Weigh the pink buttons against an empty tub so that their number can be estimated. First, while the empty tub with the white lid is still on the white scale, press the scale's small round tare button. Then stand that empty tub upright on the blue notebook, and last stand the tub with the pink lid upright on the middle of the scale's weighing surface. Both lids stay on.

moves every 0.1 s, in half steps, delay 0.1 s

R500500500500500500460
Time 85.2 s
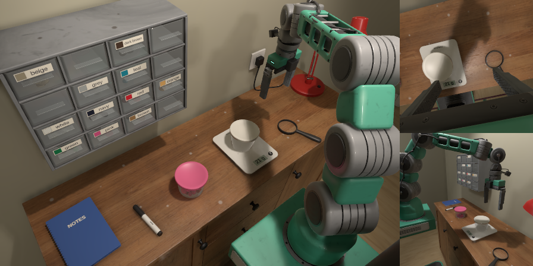C547 R573670456500600500580500560110e579580366

R502512493504498501460
R502532480511496503460
R506556465520492504500
R507572454528490508500
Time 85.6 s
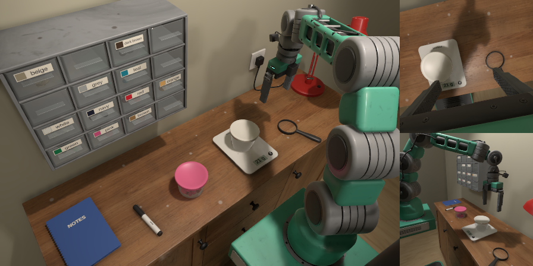C547 R573674454499600505579498561109e579579363

R507586446532488515460
R505592440532486522460
R502592439528486525460
R501590441523486529460
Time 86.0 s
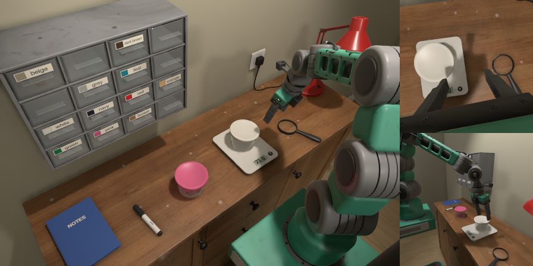C547 R574691443487596524574493567073e582576349

R500588446517486530460
R501584454512488528460
R501576468508492520460
R501566481506496513460
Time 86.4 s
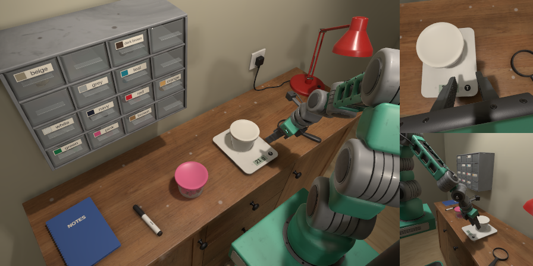C547 R574708433467589533569498573037e586578350

R499554490
R501538496501498502500
R501524498
hold
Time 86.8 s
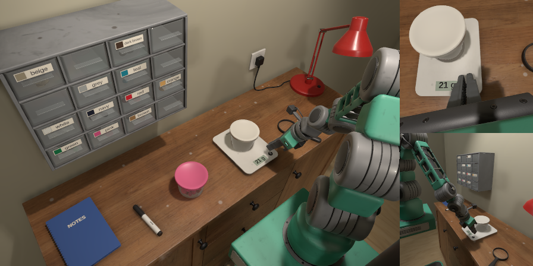C547 R574718431463587534567500574001e591583357

hold
hold
hold
R499504502
R499508502
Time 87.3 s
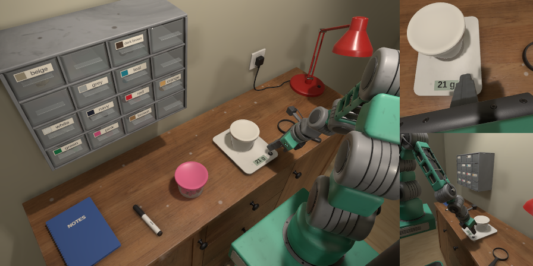C547 R575718431463587533567500574000e591583358

R500510500
R500510500
R500510500
R500512500
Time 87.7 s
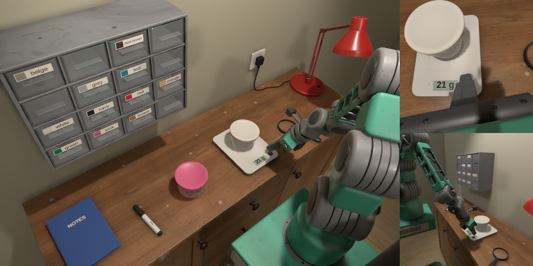C547 R574720431463587533567500574000e592584360

R500512500
R500510500
R501510502
R500510500
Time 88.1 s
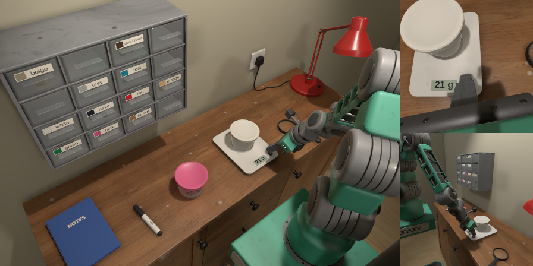C547 R574722431463587533567500574000e592585362

R500510500
R500510500
R500510500
R500500500
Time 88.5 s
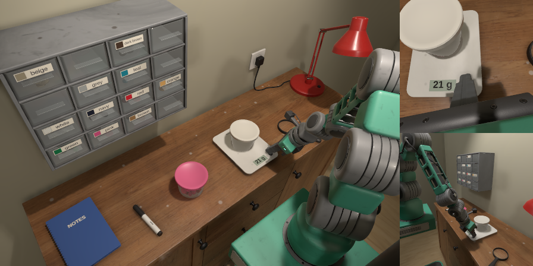C547 R574724431463587533567500574000e593586363

hold
hold
hold
hold
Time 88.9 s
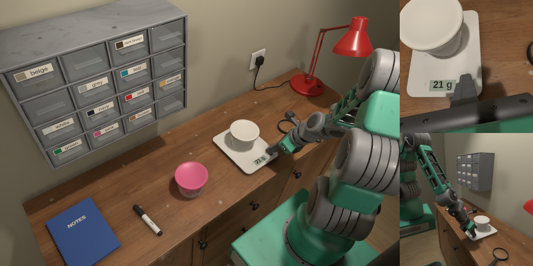C547 R574724431463587533567500574000e593586363

hold
R500498500500500500540
R500486500502500501540
R498472499503500503540
R489464499509500508540
R482464501515498516540
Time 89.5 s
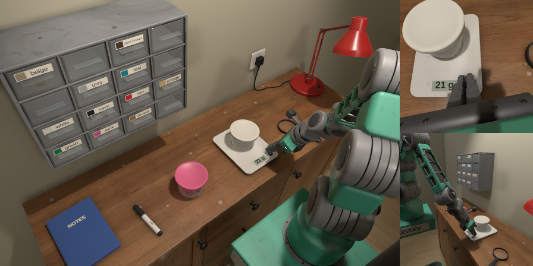C547 R574721431462586535567500574010e592585361

R475470501520496523540
R475472501523494527540
R473476500523494529540
R473476502523496529540
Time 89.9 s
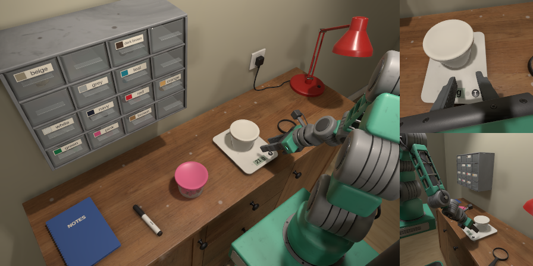C547 R570715431449574544565500576046e596585359

R475478501520496525540
R480480502519498521540
R484484501516498518540
R485488500513498517532
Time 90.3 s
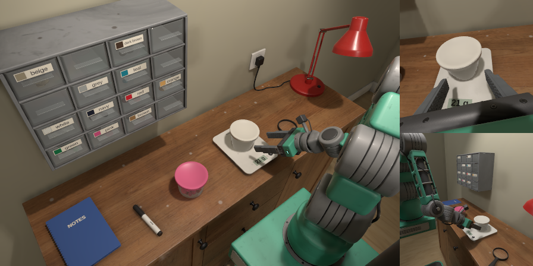C547 R565710431437558552564500577082e603591362

R489490499510498512500
R493492498507498508500
hold
hold
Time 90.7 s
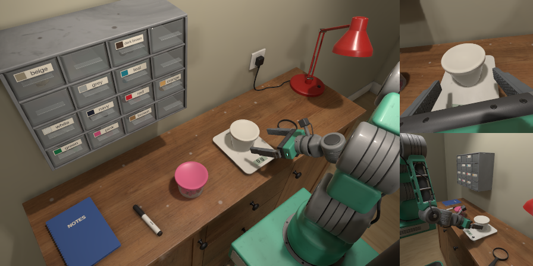C547 R563708431433550554563500578110e607595364

hold
R488508510
R475518520
R463526530
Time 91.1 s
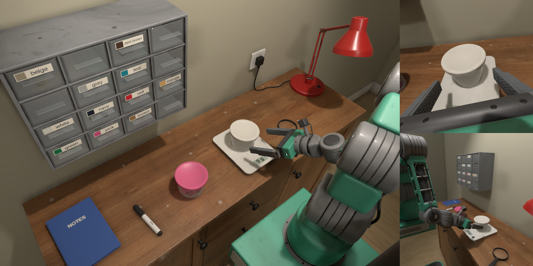C547 R562709432432550554562500578110e607595365

R458530534
R456532534
R456534534
R461528531
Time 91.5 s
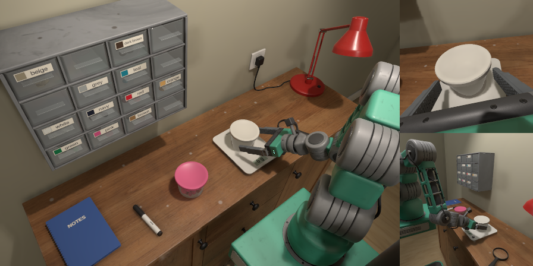C547 R554715439432550554562500578110e604600373

R466524527
R475520520500502500500
R481514514
R490508507
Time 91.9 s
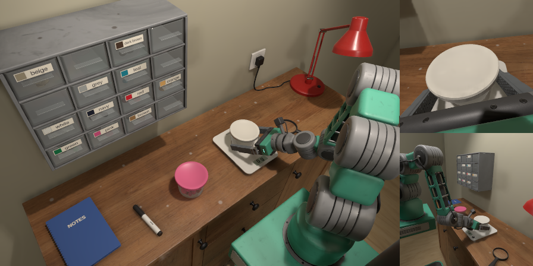C547 R547720444432550554563500578110e600605379

hold
hold
R500500500500500500485
hold
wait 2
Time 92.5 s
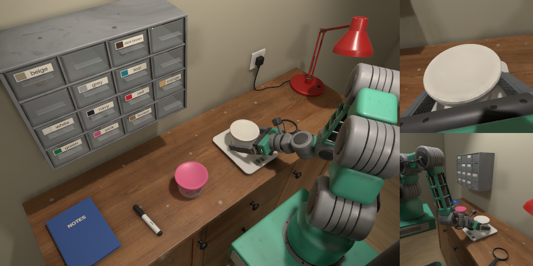C547 R546721444433550554563500578110e599606380

hold
hold
hold
hold
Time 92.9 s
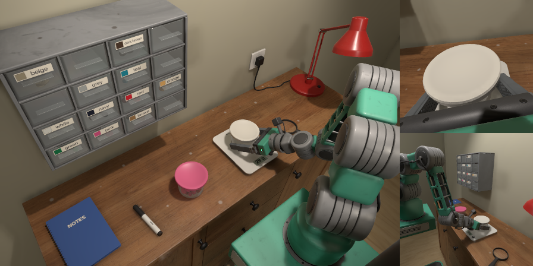C547 R546721444433550554563500578097e599606380

R500476500
R500450500
R501416502
R498402499
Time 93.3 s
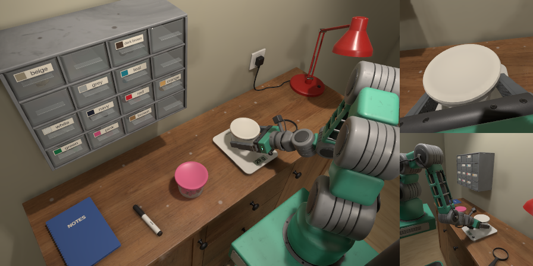C547 R547716445433550555563500578097e598602377

R483396491500494500500
R461404481501490502500
R429436467501484502500
R405470454500478500500
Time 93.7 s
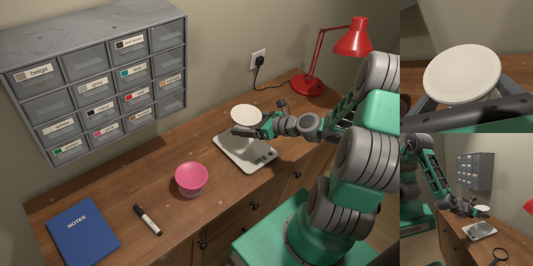C547 R543697443431550553561500579097e593588364

R393498444500474500500
R392506445500474500500
R392510445499474502500
R392510445498474501500
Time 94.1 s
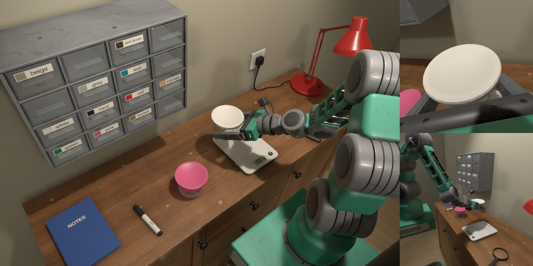C547 R524694433424550542548500588097e585586362

R393510442500474500500
R393510442500474500500
R392510441501474502500
R392510441501474502500
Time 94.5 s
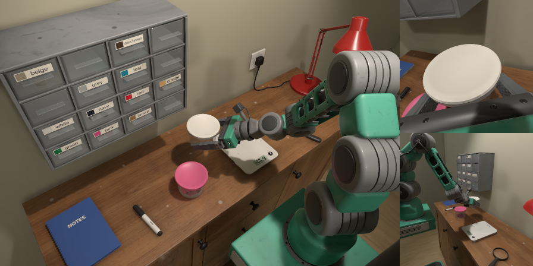C547 R503696422418550528532500595097e578587364

R396510437500476500500
R397512435500476500500
R399510434500476500500
R400510432500476500500
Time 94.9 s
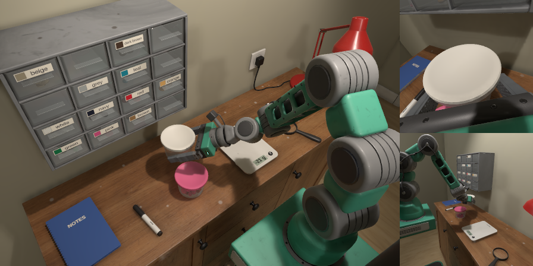C547 R482698410415550514516500599097e568589365

R403510429500478500500
R405512426501478502500
R407512426501478502500
R408512423500480500500
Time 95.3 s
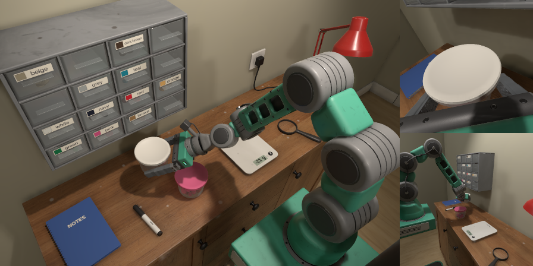C547 R463700396413550501501500600097e558592365

R411510418500480500500
R413512418500480500500
R414512417500480500500
R416512417500482500500
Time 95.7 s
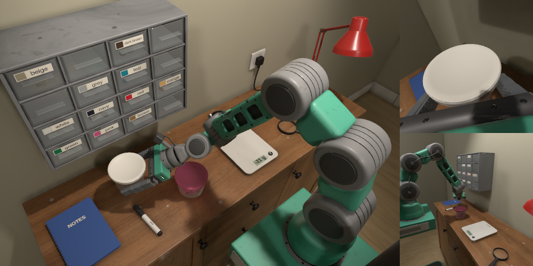C547 R445702380414550489487500599097e547595363

R420510414500482500500
R420512414501482502500
R418514416501482502500
R421518417498484501500
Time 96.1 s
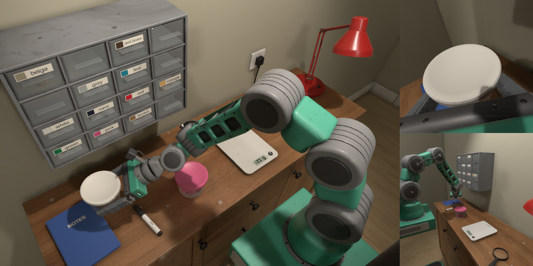C547 R429704363416550478475500597097e537600359

R432530428500486500500
R445546443500488500500
R466556464500492500500
R482558482
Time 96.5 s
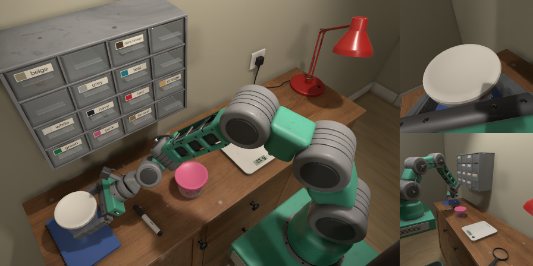C547 R415710349419550469465500594097e527608356

R494548495
R498534499
R500518500
hold
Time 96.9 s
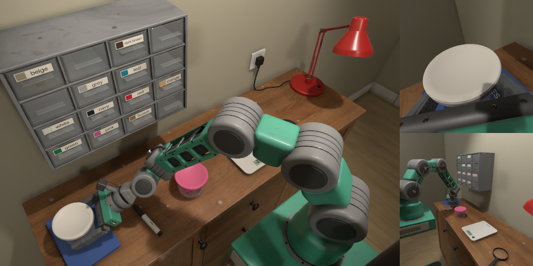C547 R413719346420550468463500593097e522616357

R501502502
hold
hold
R500502500
R500506500
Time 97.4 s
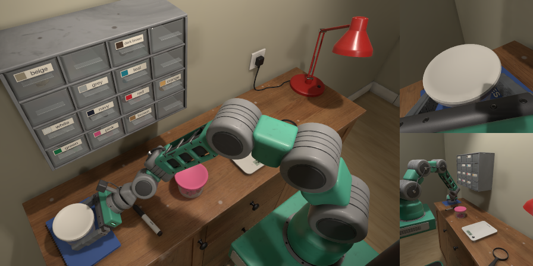C547 R412720346419550468463500593097e522616357

R500510500
R500510500
R500510500
R500512500
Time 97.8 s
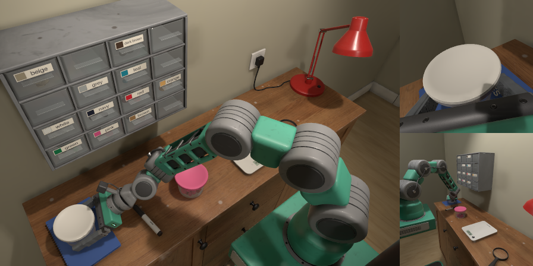C547 R412722346419550468463500593097e521617357

R500500500
hold
hold
hold
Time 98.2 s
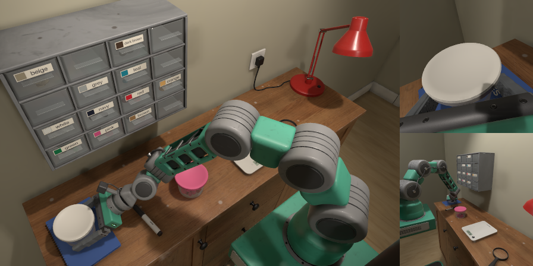C547 R412722346419550468463500593096e521618357

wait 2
R500498500501498502514
hold
R500500500500500500500
hold
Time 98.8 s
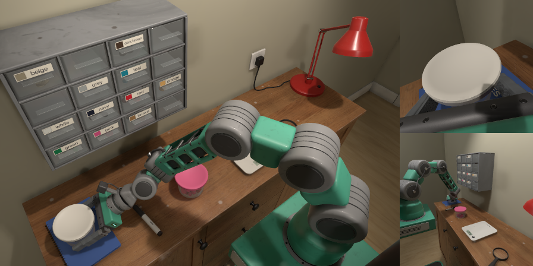C547 R412722346419550468463500593096e521618357

hold
hold
hold
hold
R521488508
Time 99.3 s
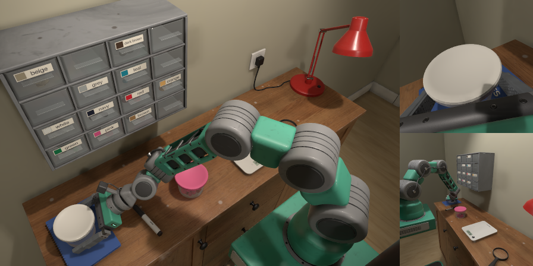C547 R412722346419550468463500593110e521618357

R543472518
R569454529
R581444532
R573424528
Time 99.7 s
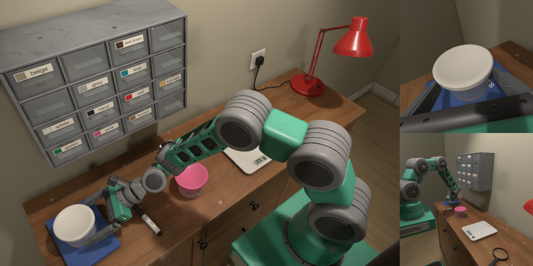C547 R422716350419550468463500593110e526612359

R560408526
R568420532500502500500
R587448541500506500500
R605476550500508500500
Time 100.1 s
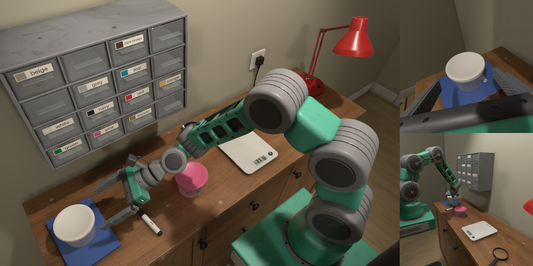C547 R436701356419550469464500593110e539598358

R610490554499510498500
R612502554499510498500
R612504554500510500500
R612504554500510500500
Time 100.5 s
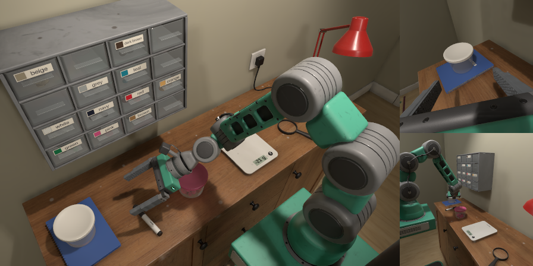C547 R457699366417550475471500596110e553592360

R612504554500510500500
R612504554500510500500
R612504554498510501500
R610504554499510498500
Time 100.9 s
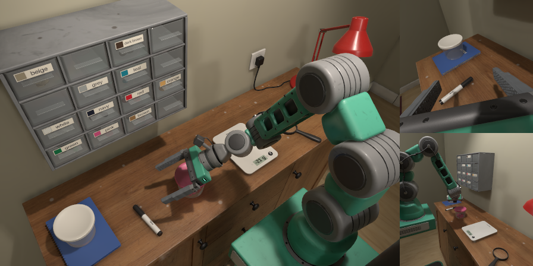C547 R479699377415550481478499597110e565590363

R612504554499510498500
R612504554500510500500
R610508553500510500500
R598520548500508500500
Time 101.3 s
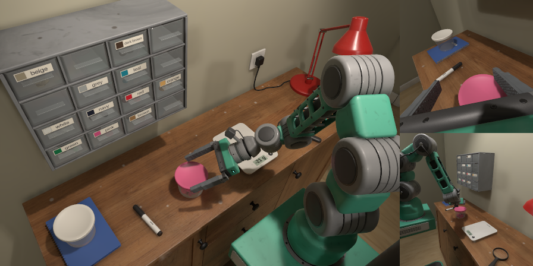C547 R501700387414549487485500599110e577590365

R585534541499506498500
R561548530499504498500
R537554518499504498500
R517550507
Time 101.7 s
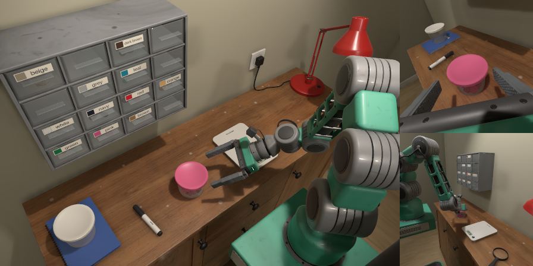C547 R516706394414550490488500599110e587594370

R507538504
R502520501
hold
hold
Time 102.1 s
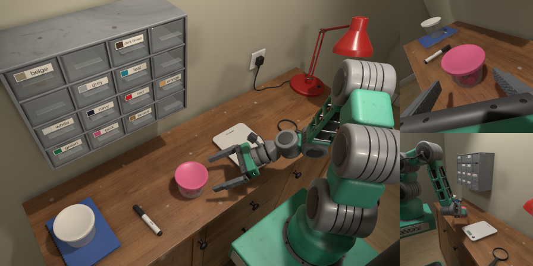C547 R517713395414550491489500599110e589599375

hold
R485508500
R468518497
R452528494
R446532493
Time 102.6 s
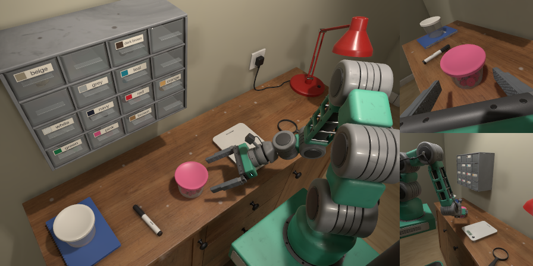C547 R514714394414550491489500599110e587600376

R444532494
R444532494
R448530495
R457526494
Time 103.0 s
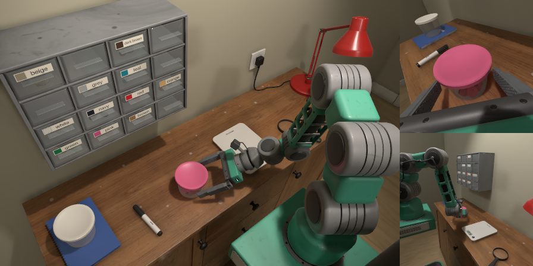C547 R503721393414550490489500599110e579606380

R467518495
R476512497
R487508498
hold
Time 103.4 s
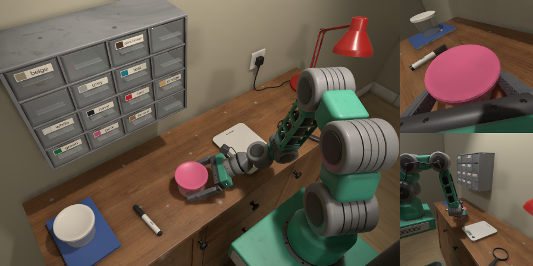C547 R496725392414550491489500599110e574609383

hold
R500500500500500500485
hold
hold
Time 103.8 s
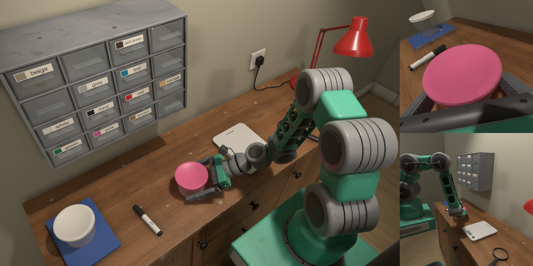C547 R496725392414550491489500599110e573610383

hold
hold
hold
hold
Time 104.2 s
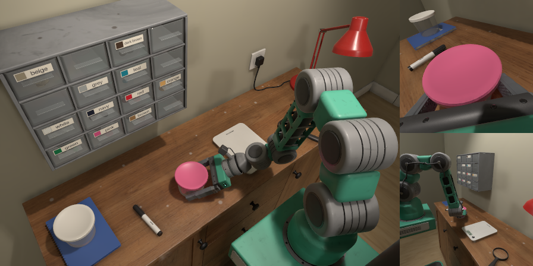C547 R496725392414550491489500599097e573610383

hold
R500474500
R504448505500502500500
R519426521500508500500
R539424540500514500500
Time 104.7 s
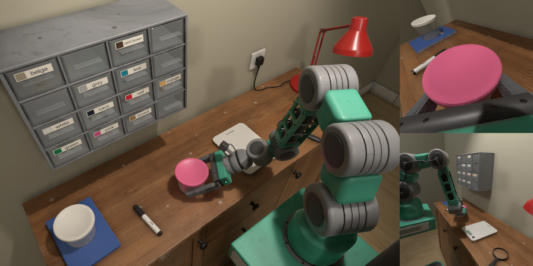C547 R496719393414550492490500600097e574606380

R561444565500522500500
R577474581500528500500
R586494591500532500500
R589500594501532502500
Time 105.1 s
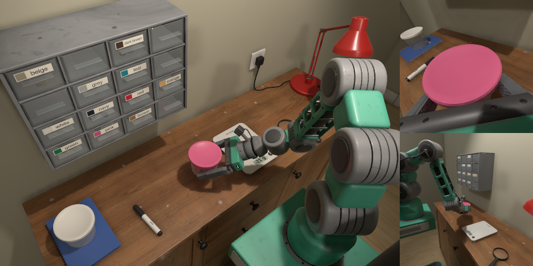C547 R509710406414550505506500600097e582597373

R589502594500532500500
R591506594500534500500
R589504594500534500500
R588504591500532500500
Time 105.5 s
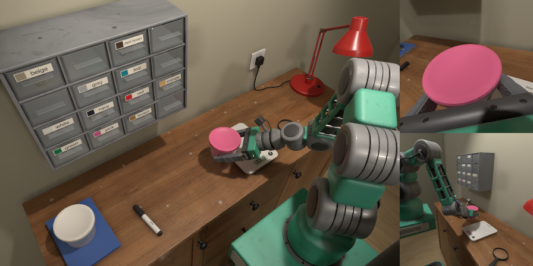C547 R526710424417550524528500596097e591598374

R582508586500530500500
R575514576500528500500
R559526557500522500500
R542536542501516498500
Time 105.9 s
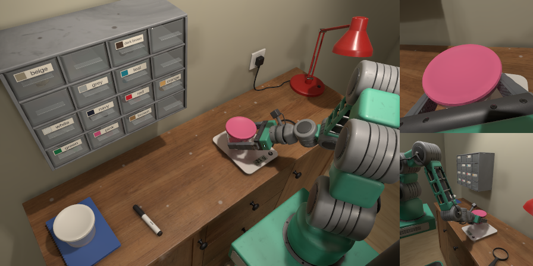C547 R542712440423550540546501589097e598601376

R521538523
R509530510
R502518501500502500500
hold
